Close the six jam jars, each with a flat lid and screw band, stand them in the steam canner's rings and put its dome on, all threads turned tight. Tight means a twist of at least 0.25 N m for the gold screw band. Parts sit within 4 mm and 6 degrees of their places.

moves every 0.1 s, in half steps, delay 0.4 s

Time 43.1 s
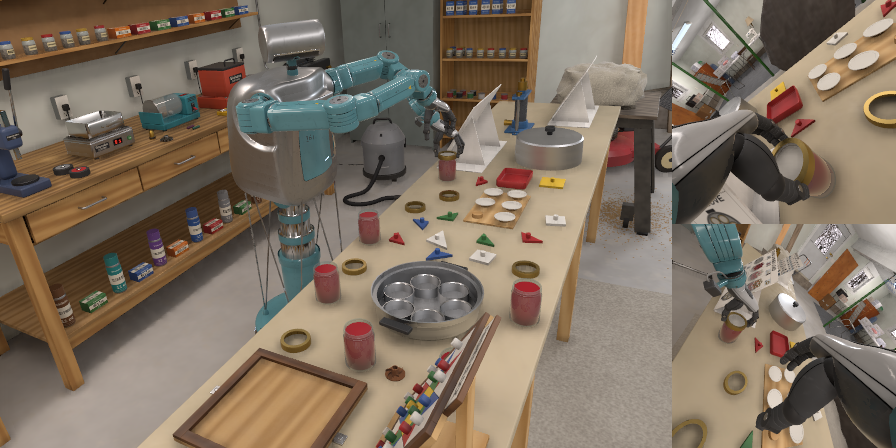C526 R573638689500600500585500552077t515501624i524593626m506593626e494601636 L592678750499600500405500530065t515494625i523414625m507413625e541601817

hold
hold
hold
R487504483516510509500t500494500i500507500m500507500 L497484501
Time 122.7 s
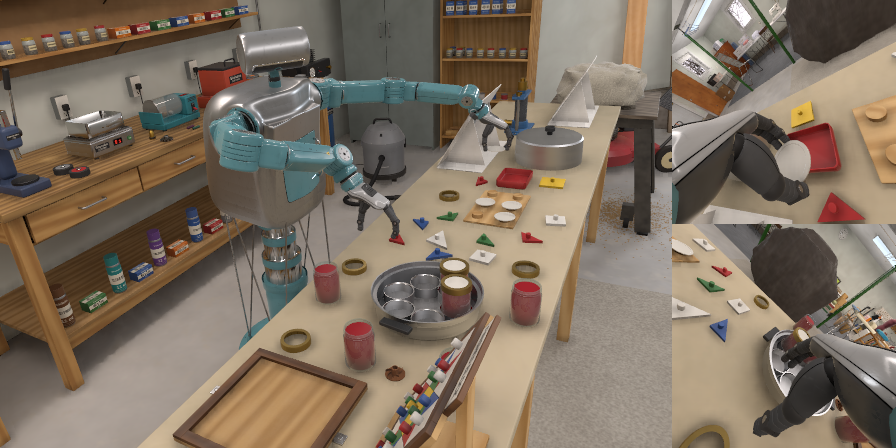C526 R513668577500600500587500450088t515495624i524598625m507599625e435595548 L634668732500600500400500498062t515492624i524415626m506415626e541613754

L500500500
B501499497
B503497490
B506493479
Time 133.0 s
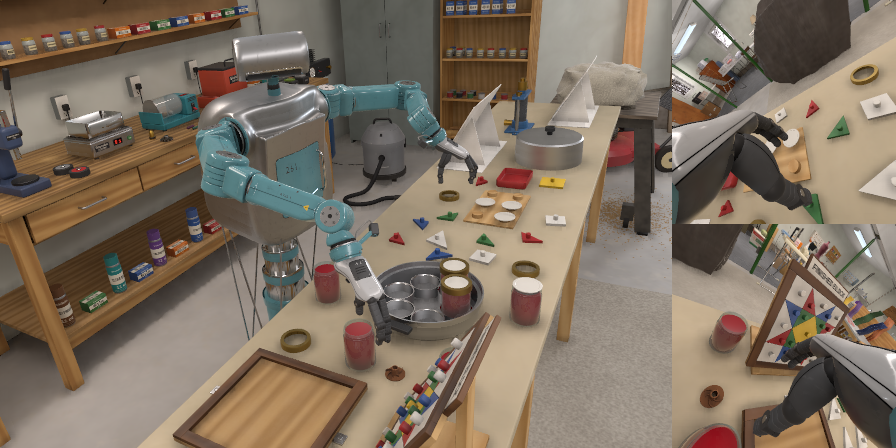C526 R505663467500600500541500409088t515495624i524598625m507599625e431599523 L580663646500600500401500510077t515499624i524408626m506408626e550611723

B502518573
B502518575
B503518574
B503517571
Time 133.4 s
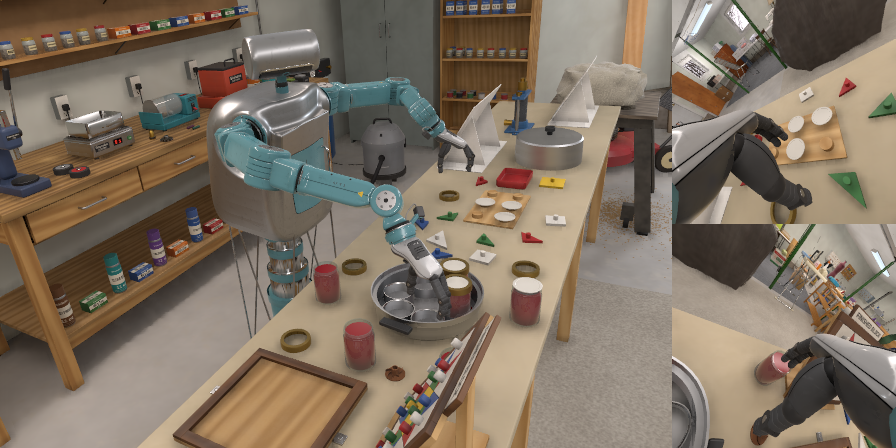C526 R538663485500600500555500416088t515495624i524598625m507599625e456599529 L584663674500600500400500494077t515499624i524408626m506408626e542611745

B502516566
B502514558
B502512549
B502509538
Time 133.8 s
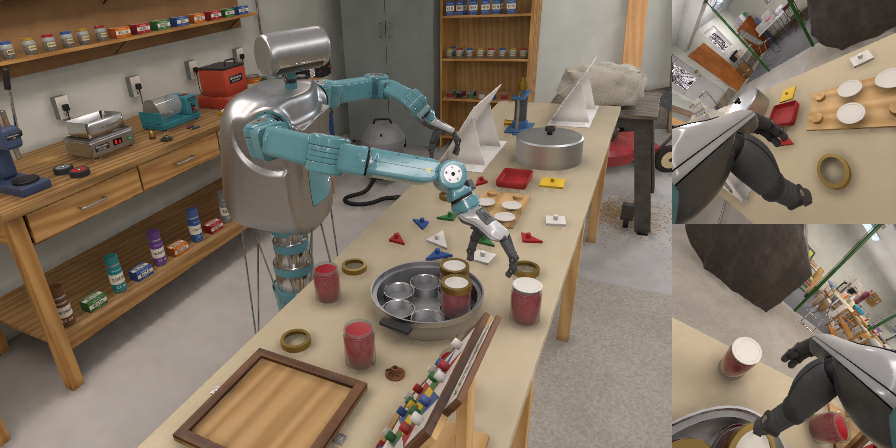C526 R578663520500600500572500431088t515495624i524598625m507599625e489599544 L581663714500600500404500472077t515499624i524408626m506408626e524611773

B501506526
B501503513
hold
hold
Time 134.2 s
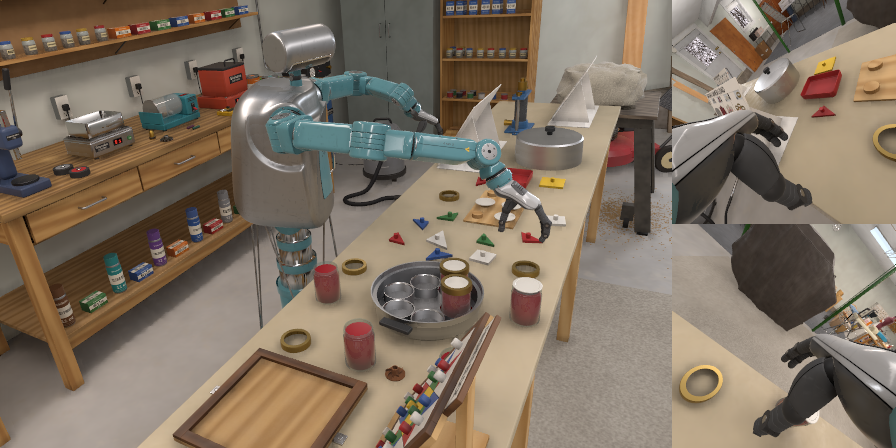C526 R605663553500600500584500445088t515495624i524598625m507599625e513599561 L572663745500600500411500455077t515499624i524408626m506408626e505611793

hold
hold
hold
hold
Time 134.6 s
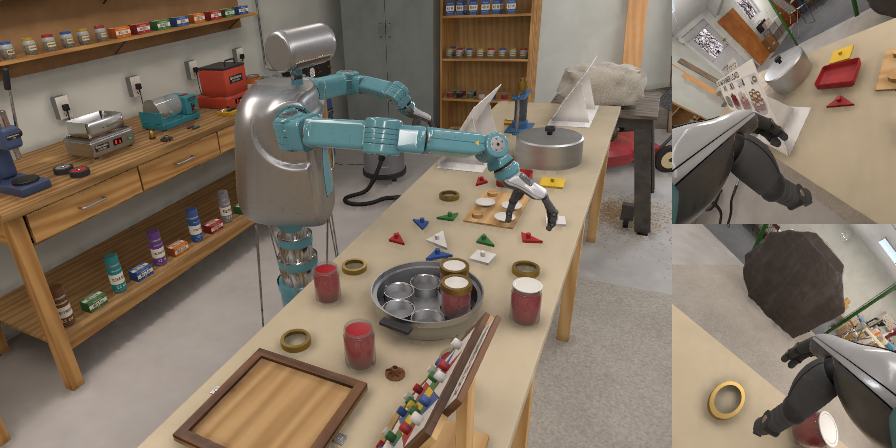C526 R611663563500600500586500449088t515495624i524598625m507599625e519599566 L568663753500600500413500450077t515499624i524408626m506408626e500611797

hold
R501524504
R503552509500498500500
R506580513500496500500
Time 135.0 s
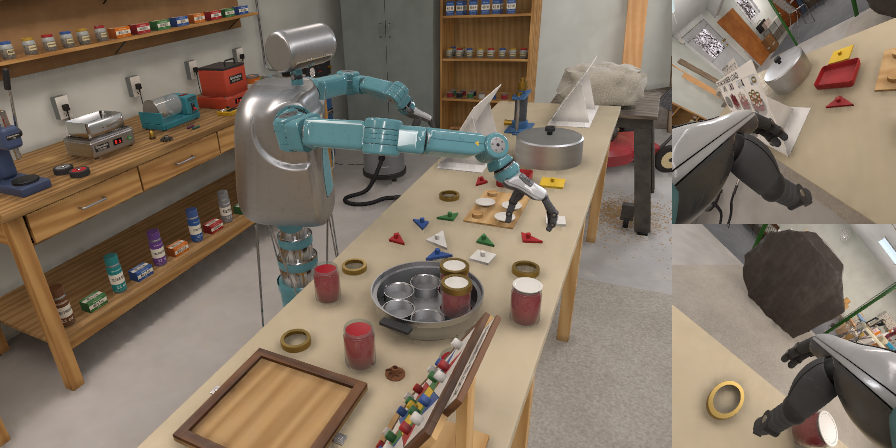C526 R611663563500600500586500449088t515495624i524598625m507599625e518599566 L568663752500600500413500450077t515499624i524408626m506408626e500611797

R506594514
R504594514500498500500
R502582507
R501564503e510534522
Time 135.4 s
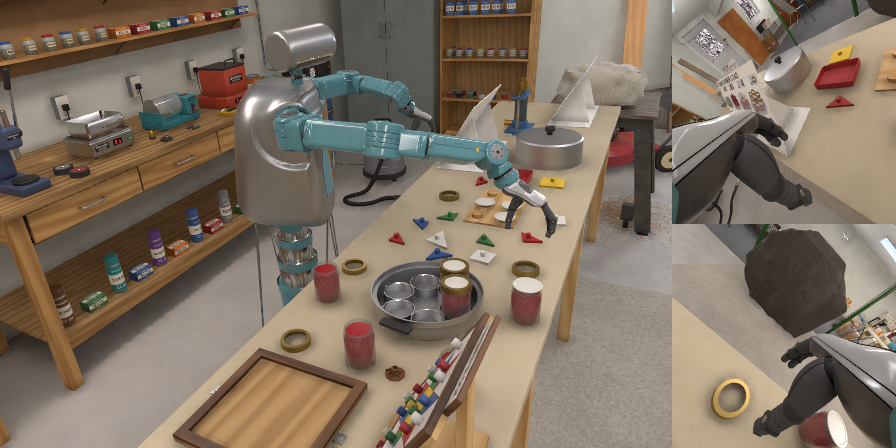C526 R611670564500600500587500450088t515495624i524598625m507599625e519602567 L568663752500600500413500450077t515499624i524408626m506408626e500611797

R499548502e508524520
R500526500
R500510500
hold
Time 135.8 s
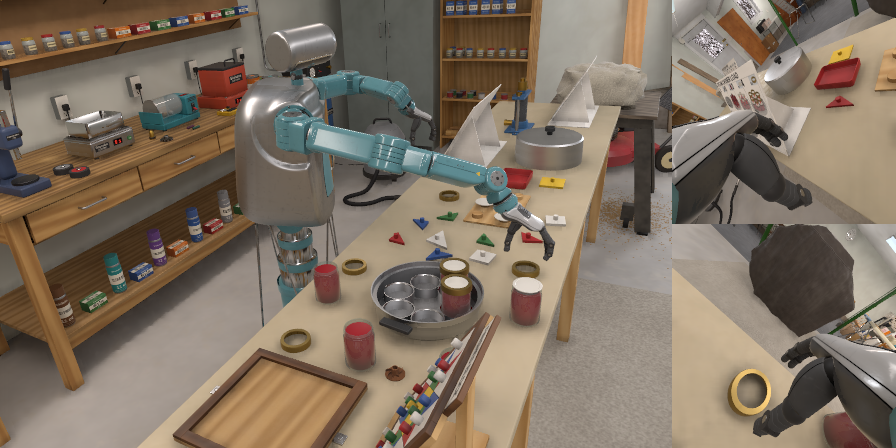C526 R612688566499600500587500451088t515495624i524598625m507599625e522612572 L568663752500600500413500450077t515499624i524408626m506408626e500611797

hold
hold
R505510512
R508520520
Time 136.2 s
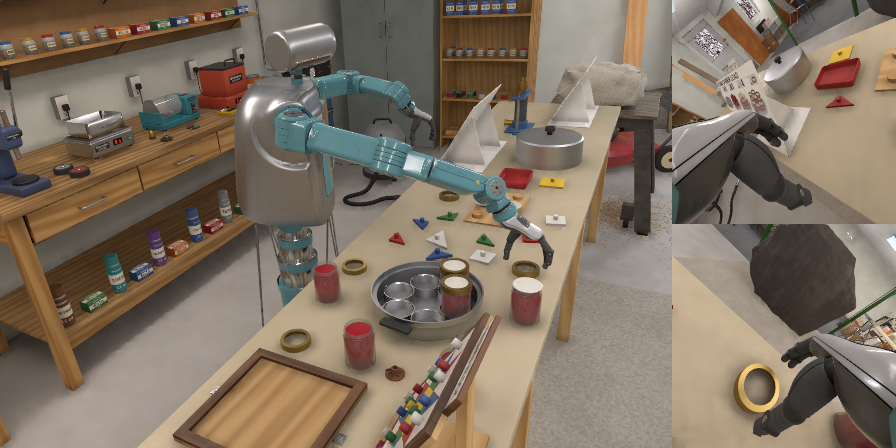C526 R612693566500600500587500451088t515495624i524598625m507599625e524616575 L568663752500600500413500450077t515499624i524408626m506408626e500611797

R507526519
R503524509t500504500i500497500m500497500
R501526504t500506500i500495500m500495500
R502524501t500506500
R500516500t500506500i500496500m500495500
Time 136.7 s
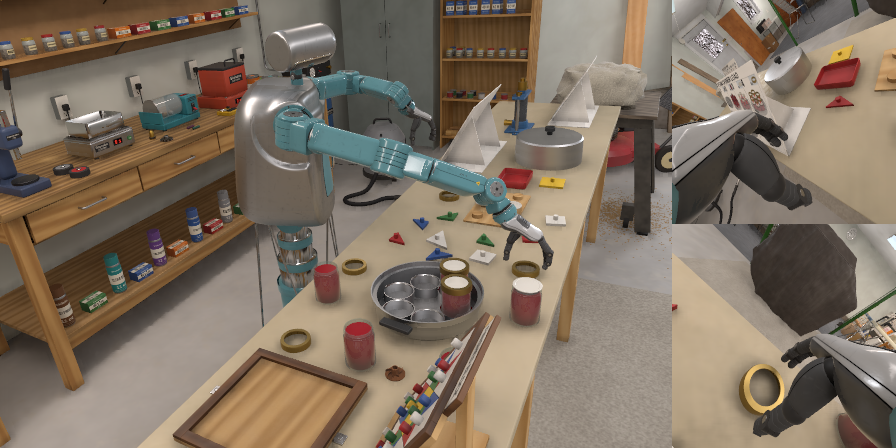C526 R613696569500600500587500451088t515495624i524598625m507599625e525619578 L568663752500600500413500450077t515499624i524408626m506408626e500611797

Rt500506500i500496500m500495500
Rt500506500i500495500m500495500
Rt500505500i500496500m500495500
Rt500501500i500495500m500495500
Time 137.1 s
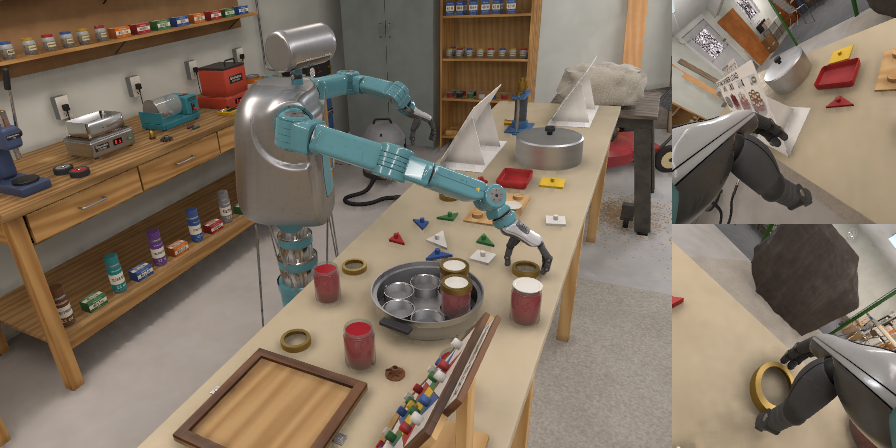C526 R613700570500600500587500451079t515500624i524594626m507594625e525622581 L568663752500600500413500450077t515499624i524408626m506408626e500611797

Rt500513500i500495500m500495499
Rt501527498i499489500m500489499
Rt502538494i499485500m499485498
Ri499484500m499484498
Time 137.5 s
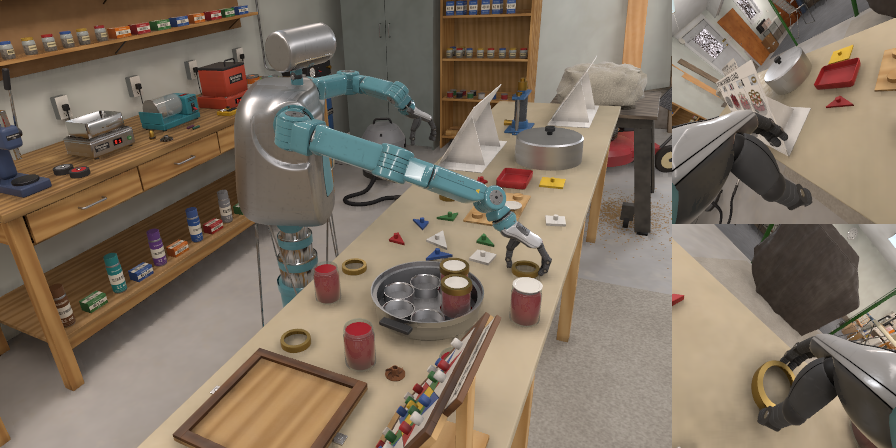C526 R613701570500600500587500451069t515505624i524589625m507589625e525622581 L568663752500600500413500450077t515499624i524408626m506408626e500611797

Rt503536493i499481499m500482497
Rm500481497
Ri498480499
hold
R500490500
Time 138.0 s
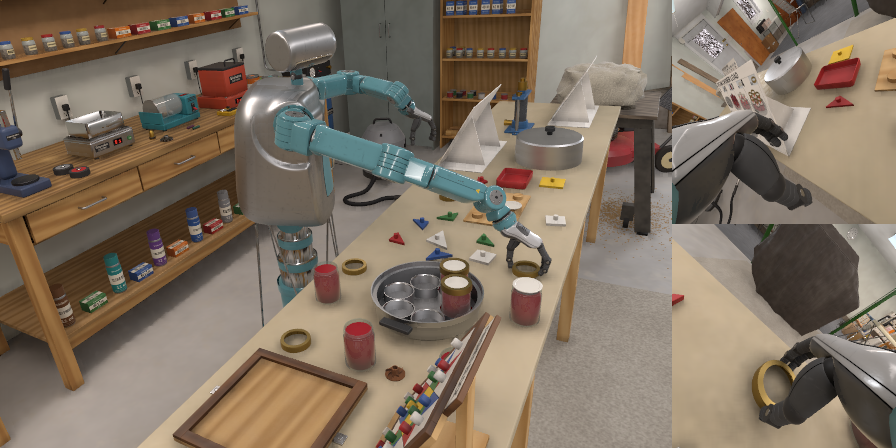C526 R613701570500600500587500451066t515509624i524589626m506589625e525622581 L568663752500600500413500450077t515499624i524408626m506408626e500611797

R500468500
R498448493
R491438482
R481438462
R471440438e464450440
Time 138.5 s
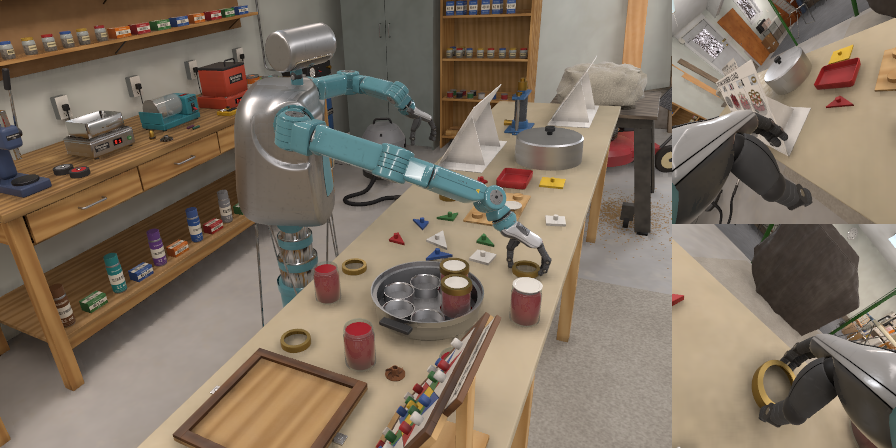C526 R613700570500600500587500451066t515508625i524589625m506589625e525622580 L568663752500600500413500450077t515499624i524408626m506408626e500611797

R464440423
R461440418
R461442418
R462444416
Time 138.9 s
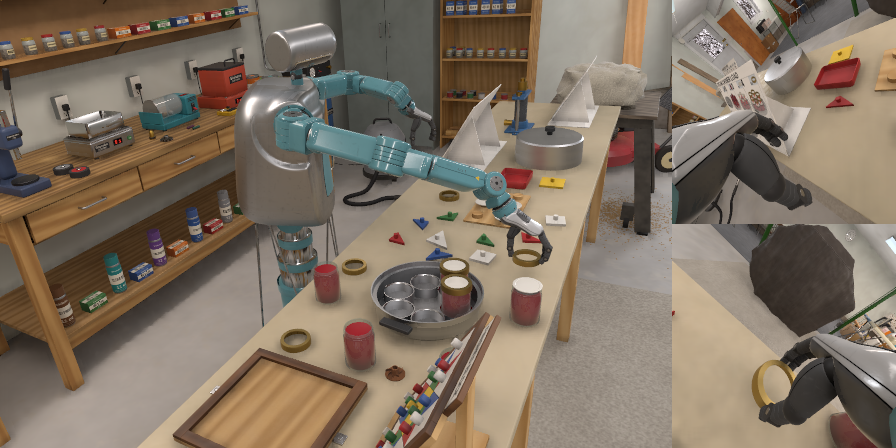C526 R612689566500600500587500451066t515508625i524589625m506589625e522613572 L568663752500600500413500450077t515499624i524408626m506408626e500611797

R460450416
R457458411
R458466409500502500500
R456476406e466496474
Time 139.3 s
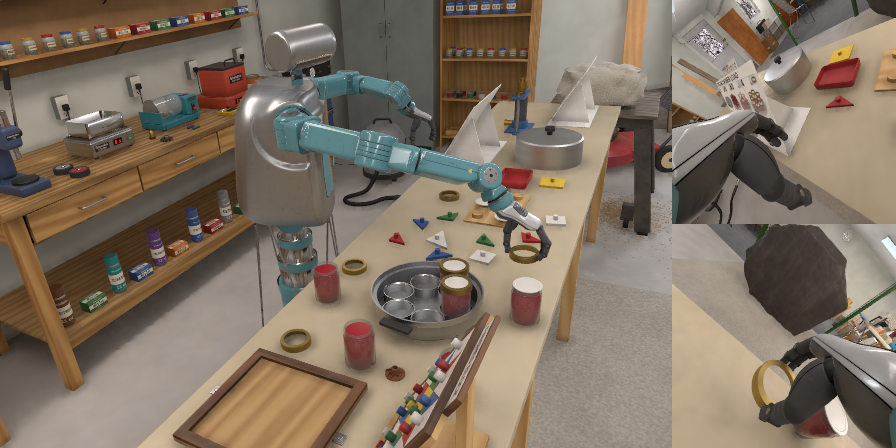C526 R604676549500600500587500451066t515508625i524589625m506589625e513605559 L568663752500600500413500450077t515499624i524408626m506408626e500611797

R455486404e471498480
R454494401
R455498404
R460500409
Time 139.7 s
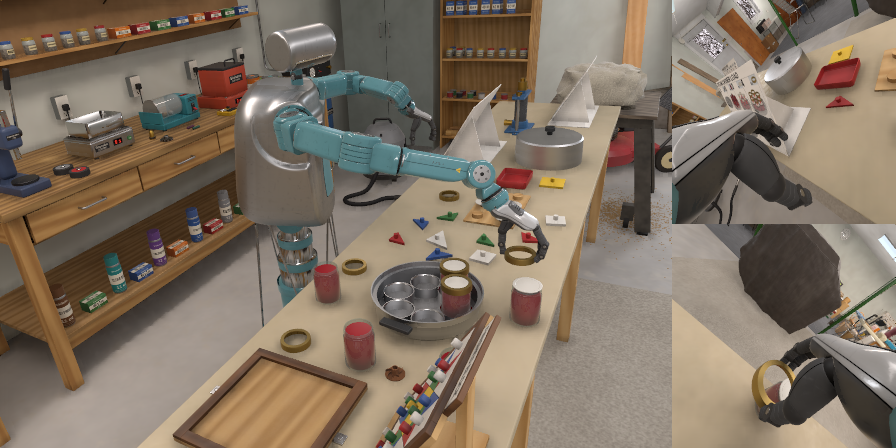C526 R595667531500600500587500451066t515508625i524589625m506589625e503603551 L568663752500600500413500450077t515499624i524408626m506408626e500611797

R466500424498502499500
R473500445
R484500465
Rt501535493
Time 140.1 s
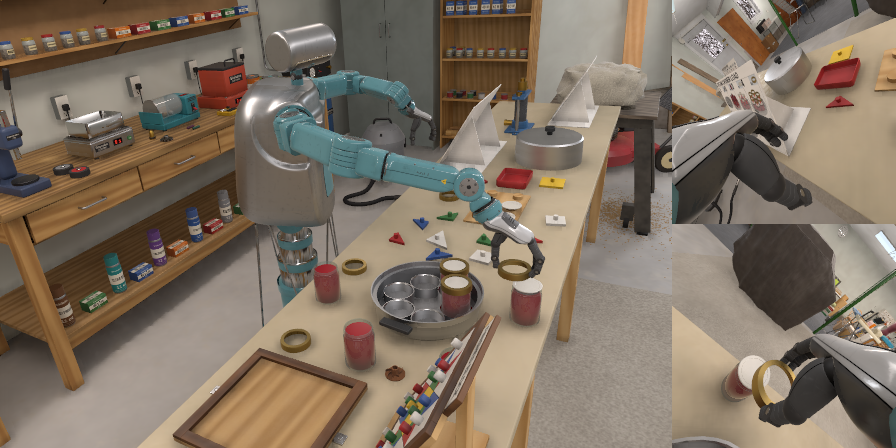C526 R584665508500600500587500450066t515508625i524589625m506589625e498605548 L568663752500600500413500450077t515499624i524408626m506408626e500611797

hold
R500500500
hold
hold
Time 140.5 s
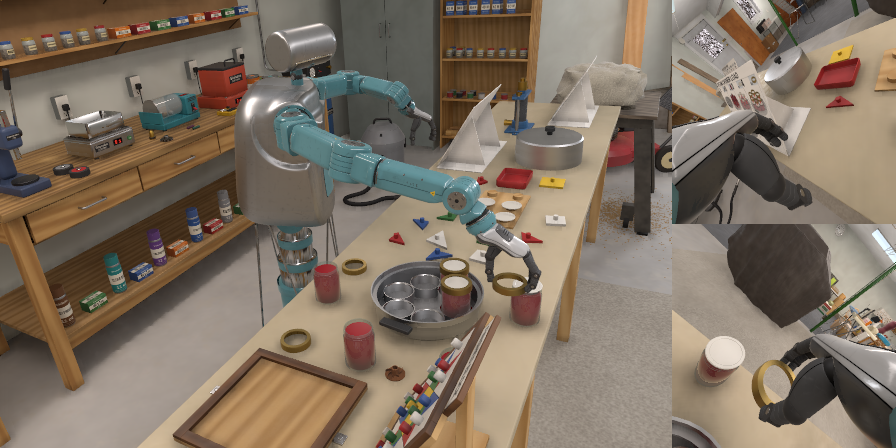C526 R580665498500600500586500450066t515508625i524589625m506589625e498607548 L568663752500600500413500450077t515499624i524408626m506408626e500611797

hold
B497497503
B490490513
B480480527
B471470539
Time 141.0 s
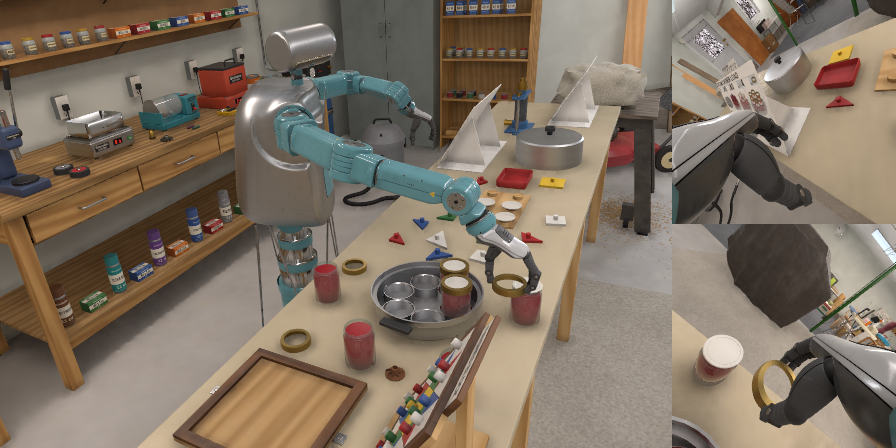C526 R580665498500600500586500450066t514508624i524589626m506589625e498607548 L568663752500600500413500450077t515499624i524408626m506408626e500611797

B464462547
B461458552
B461458554
B463461550
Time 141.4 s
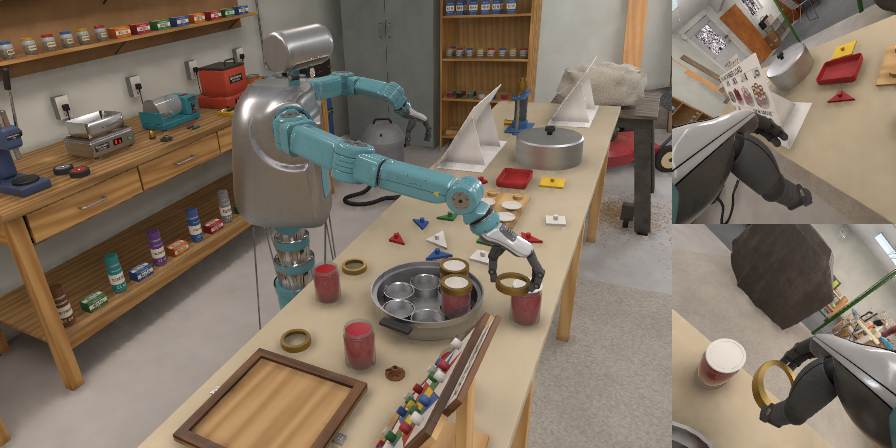C526 R583665500500600499588500453066t514508624i524589626m506589625e499607546 L561663753500600500415500447077t515499624i524408626m506408626e490611795

B469467543
B477475532
B487486519
Rt503535493
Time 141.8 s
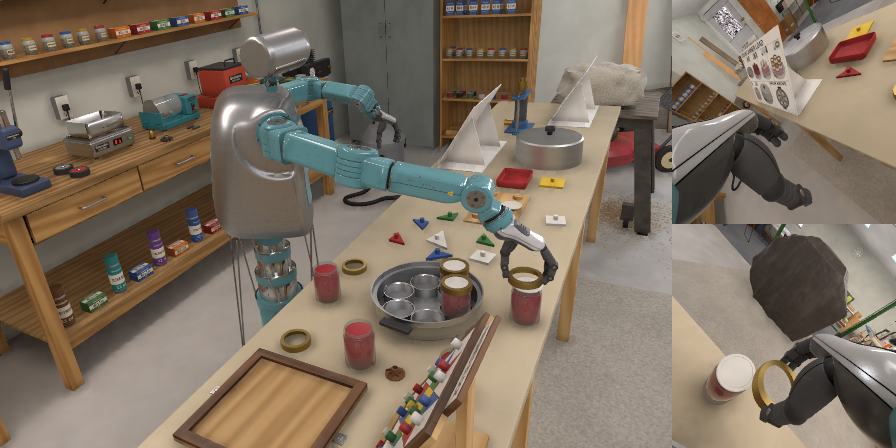C526 R592665506500600500595500469066t514508624i524589626m506589625e503607536 L527663752500600500426500433077t515499624i524408626m506408626e447611779

hold
hold
hold
hold
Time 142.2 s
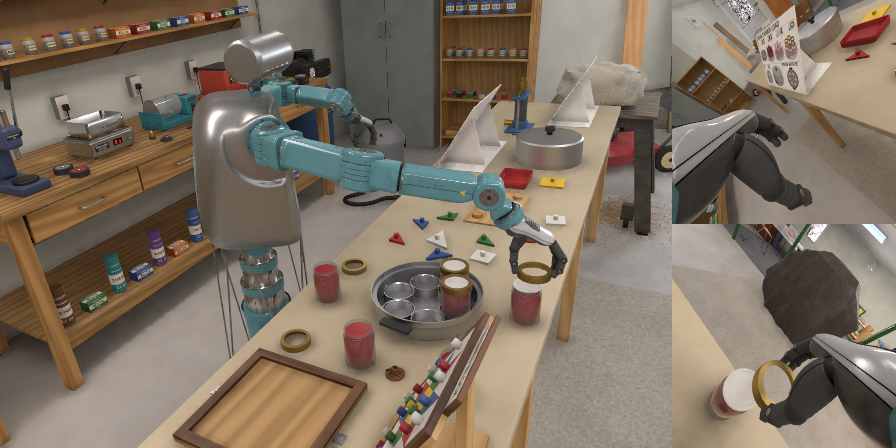C526 R597665509500600500597500477066t514508624i524589626m506589625e505607533 L511662749500600500432500427077t515499624i524408626m506408626e433611772

hold
hold
R492500491
R486500485500502500500
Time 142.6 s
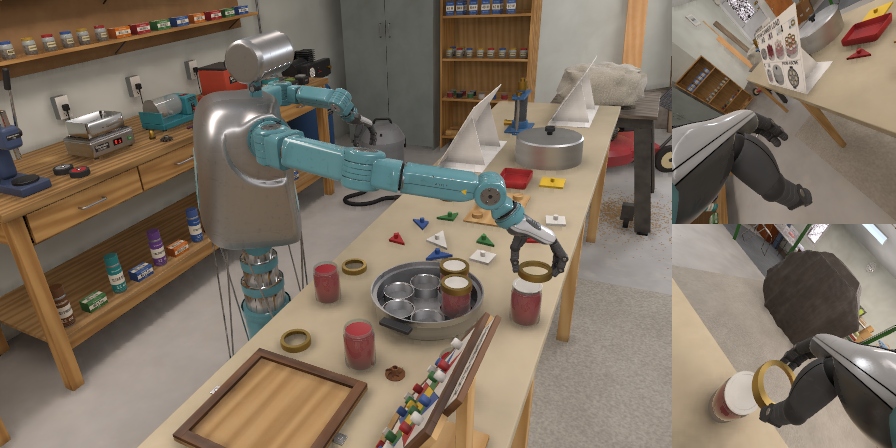C526 R597665510500600500597500477066t515508624i524589626m506589625e505607534 L512663750500600500431500427077t515499624i524408626m506408626e433611772

R485500482
R488500486502502501500
R492500491
hold
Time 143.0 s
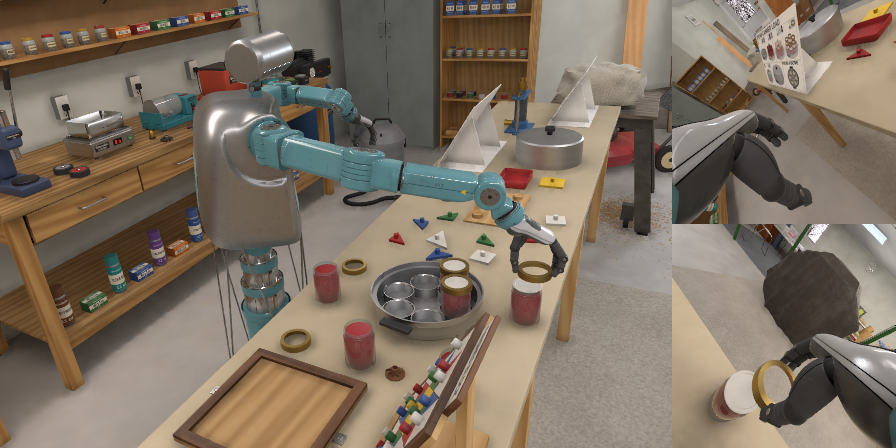C526 R596665509500600499597500477066t515508624i524589626m506589625e503607532 L512663750500600500431500427077t515499624i524408626m506408626e433611772

hold
hold
hold
R503512516
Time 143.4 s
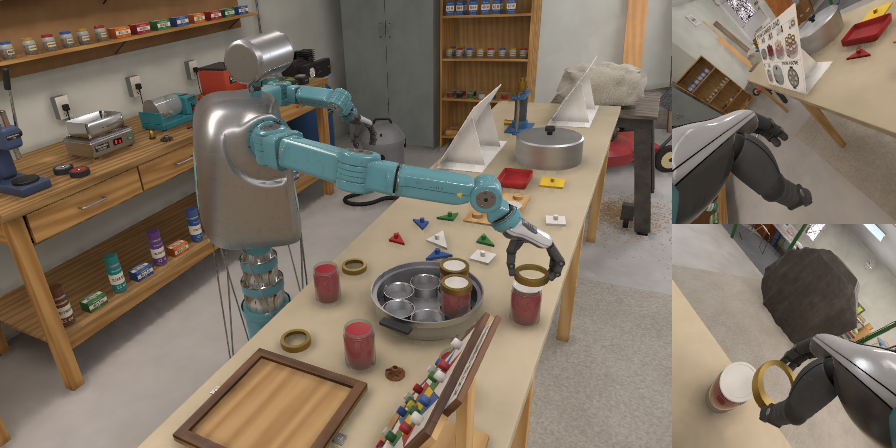C526 R594665506500600500597500476066t515508624i524589626m506589625e502607531 L512663750500600500431500427077t515499624i524408626m506408626e433611772

R505522529
R507528538
R507528538
R507528532498500499500
R504526520
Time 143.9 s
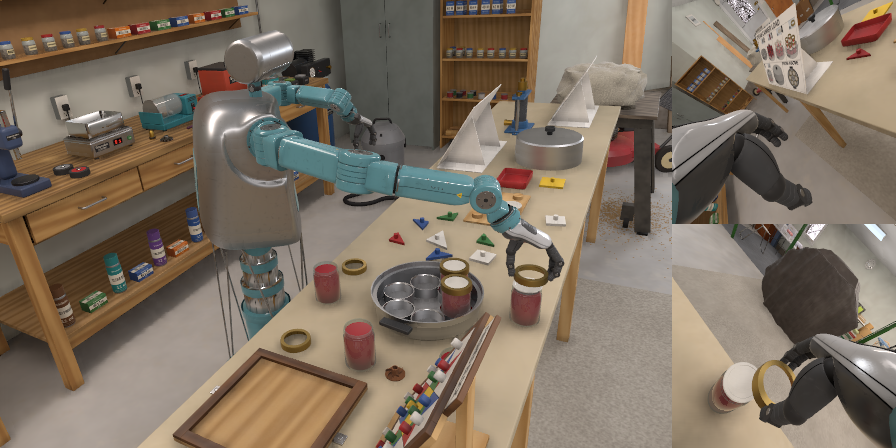C526 R594667508500600500597500476066t515508624i524589626m506589625e502607531 L512663749500600500432500427077t515499624i524408626m506408626e433611772

R503520511
R501516504
R501516503t504535494i498480499
R500516500
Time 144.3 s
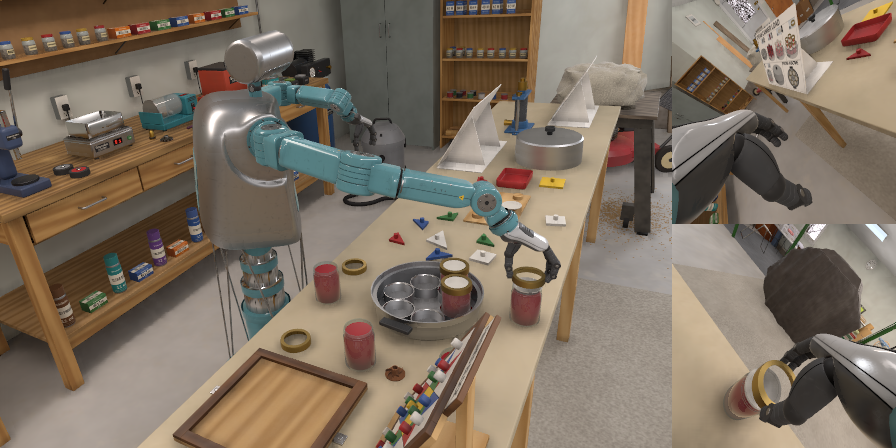C526 R596672515500600499597500476066t515508624i524589626m506589625e502608531 L512663750500600500431500427077t515499624i524408626m506408626e433611772

R500510500
hold
hold
hold
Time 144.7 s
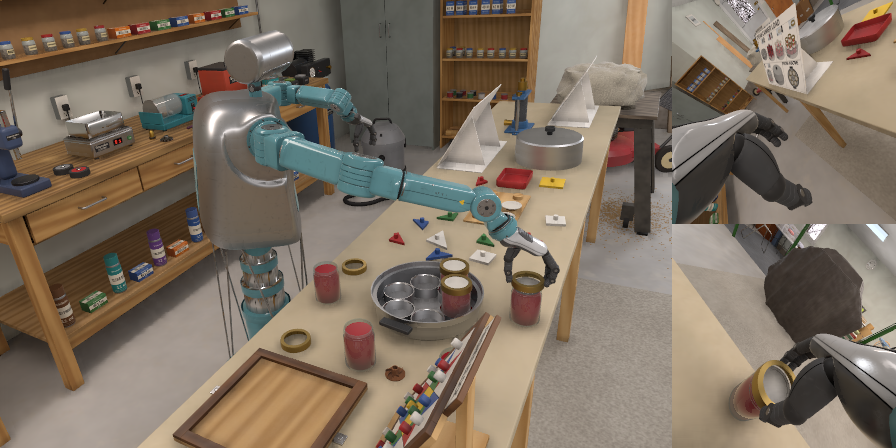C526 R596676516500600499597500476066t515508625i524589626m506589625e503610532 L512663750500600500431500427077t515499624i524408626m506408626e433611772

R500502500
R500504500
R500506500
R500508500t501536493i498481499m501482497
R500508500500512500500
R500508500499534502500
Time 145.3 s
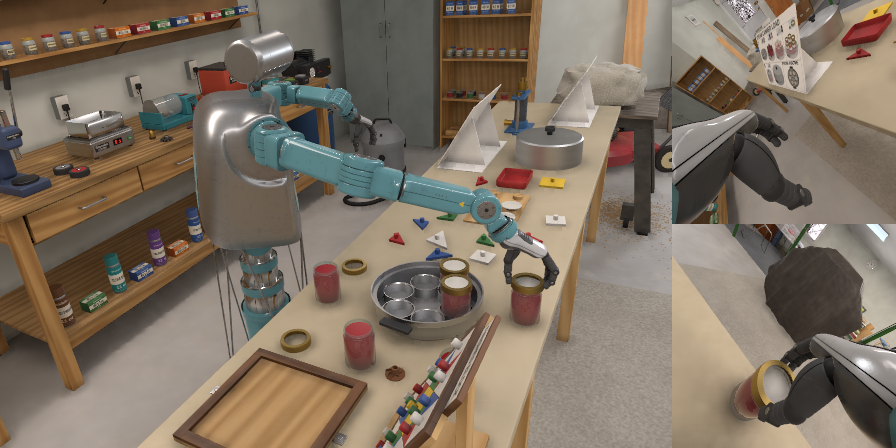C526 R596677516500600499597500476066t516508625i523589626m506588625e503610532 L512663750500600500431500427077t515499624i524408626m506408626e433611772

R500508500499556502500
R499508502499576502500
R500508500500580500500
R500506500498566499500
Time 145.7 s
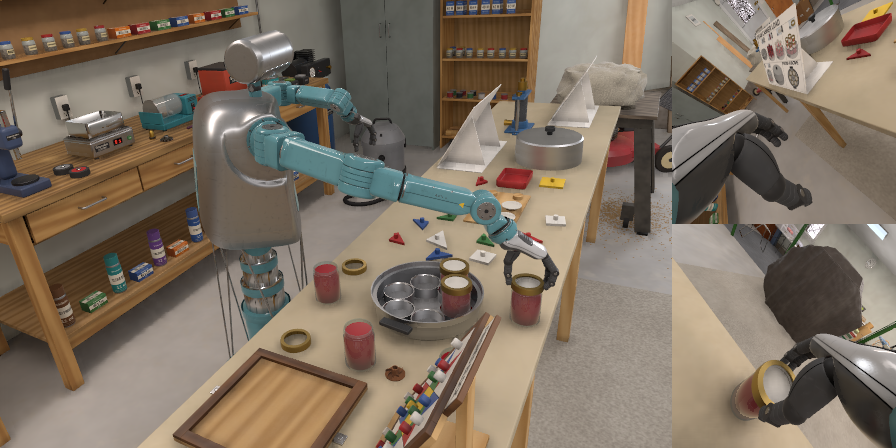C526 R596678516500600500596500473065t515508624i523589626m506588625e504611533 L512663750500600500432500427077t515499624i524408626m506408626e433611772

R500506500497542501500
R500506500499520502500
hold
hold
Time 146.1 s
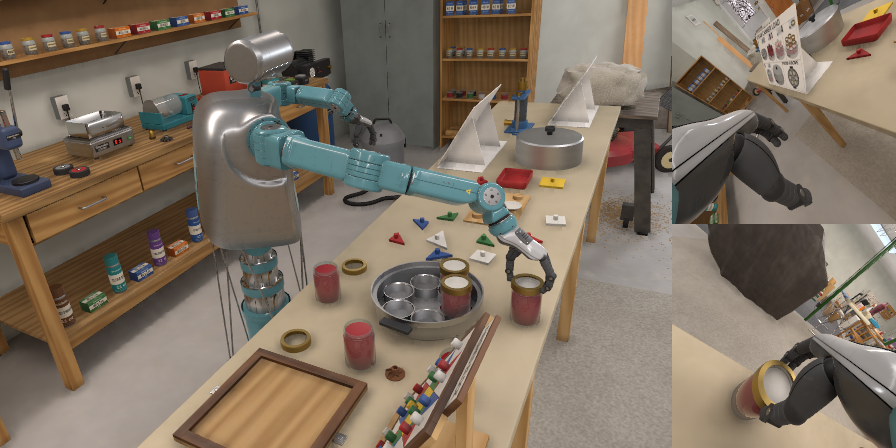C526 R596678516500600500569500428065t514508624i523589626m507589625e510609540 L512663750500600500432500427077t515499624i524408626m506408626e433611772

R498484499 L507502477492508491500t500503500i500497500m500497500
R498460499500498500500 L515506452482520484500t500507500i500492500m500492500
R501430498500484500500 L520508431472530476500
R500412500500466500500 L525510416465536472500
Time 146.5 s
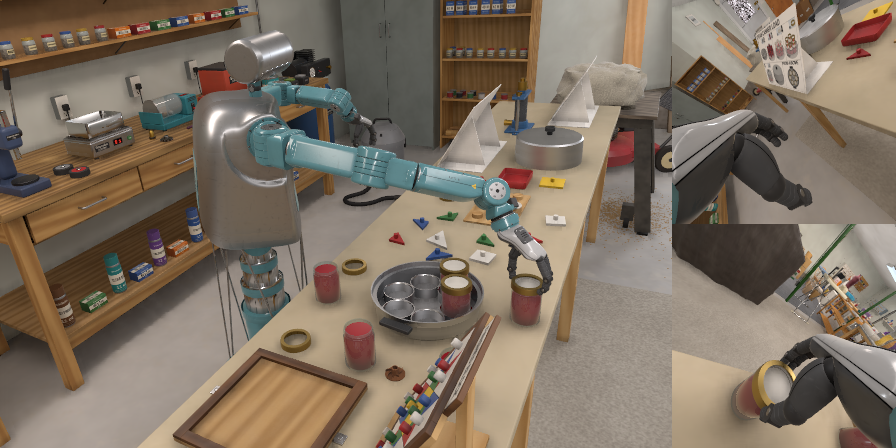C526 R596678517500600500559500419065t514508624i523589626m507589625e511610542 L512663750500600500431500427077t515499624i524408626m506408626e433611772

R499396502500444500500 L530512405459538470500
R496392507500426500500e455462450 L534514402454540473500
R486404525500412500500e450472453 L536514400451542476500e506522496
R476424549503406499500e455486458 L535516402450542478500e522522490
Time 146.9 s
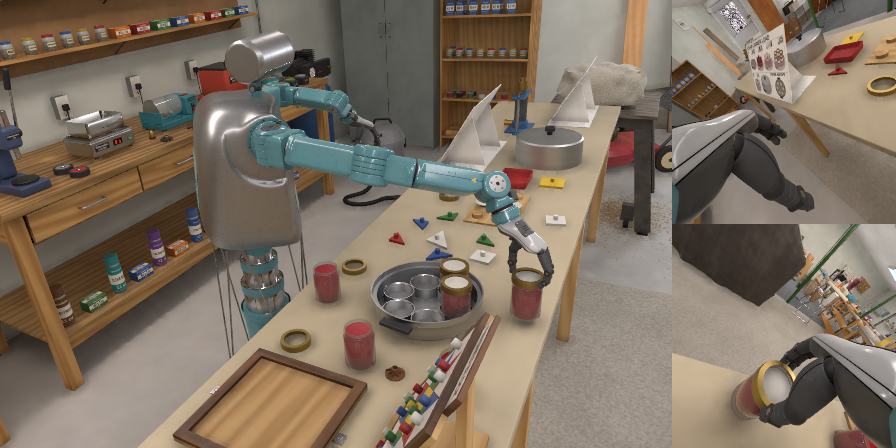C526 R596671516499600499562500422066t515508624i523589626m507589625e509606539 L515664741509599488423499436089t515505624i524400626m506401626e431613773

R466454567503410499500e457500465 L534516406451540482500
R461480576500418500500e469504473 L532516412454536487500
R461496576500430500500 L533514424459532491500e553524477
R465502569502442501500t504535493 L531512436464526495500e547542471
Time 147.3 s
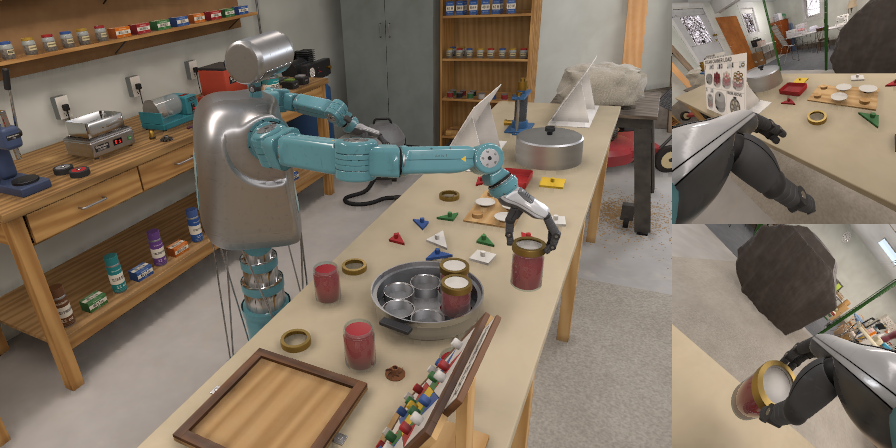C526 R595651518499600499592500461066t515508624i523589626m507589625e500599529 L522666719518587454408499461092t515506624i524399626m506400626e430618772

R468506561502450501500 L527512441468522496500e535570463
R465508564501448503500 L527512435467526498500e534596446
R458510579501436503500 L534516419460532502500e548614417
R454512592502426501500 L539518405451538503500e567608389
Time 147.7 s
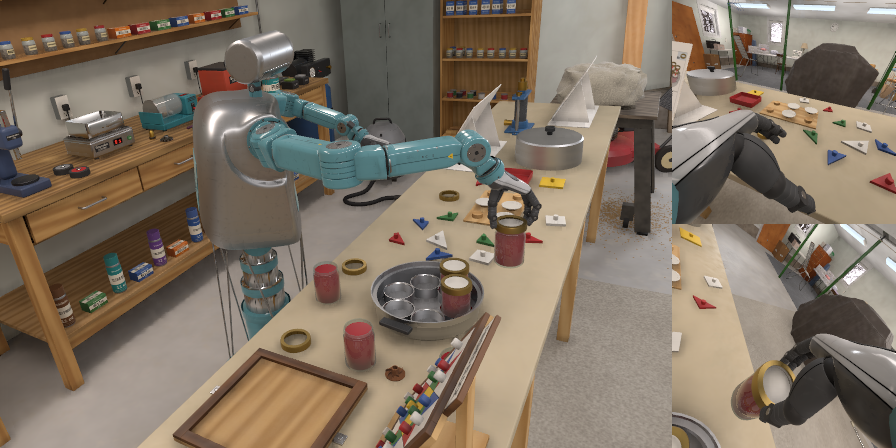C526 R588645533500600498598500519066t515508624i523589626m507589625e493600523 L528669699509566425401499488092t515506624i524400626m506400626e439622769

R451514595502424501500 L537518403450538505500
R450512597502424501500 L535514410456534507500
R447510599501422503500 L527512429466526508500
R447512599501420503500 L518510449477518507500
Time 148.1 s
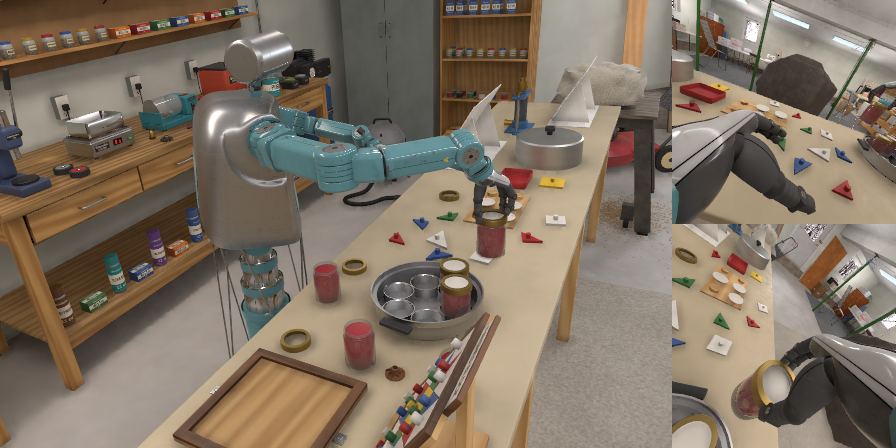C526 R580647547500600499583500556066t516508624i523589626m507588625e491601522 L534670684493545411400499507092t515506624i524400626m506400626e448640757

R447512601499420502500 L510506476
R447512601499420502500e545496542 L504502493497502501500
R447512601501420503500t501535493e547496549
R449510599502420501500e551500556
